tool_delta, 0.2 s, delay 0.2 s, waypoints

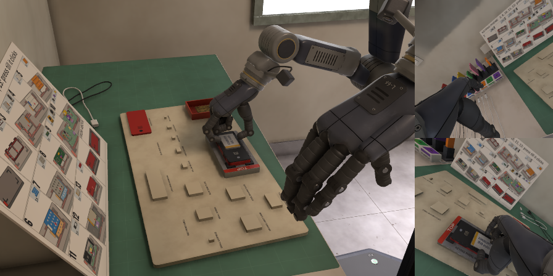R 50 513 777, 3 100 -9, -96 0 -27, 22, tips 17 21 107, 17 73 108, 6 44 67, -10 41 60, -22 40 55. L 149 300 365, 0 100 0, 96 0 27, 96, tips 15 12 123, 21 -106 124, 4 -106 125, -13 -107 122, -28 -104 102. Base. Camera 1350, 0 54 84, 100 0 0

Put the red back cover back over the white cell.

R489507493500500500508t499494501i499506501m500500505r500498503l501499503 L500500500500500500500 B499499500
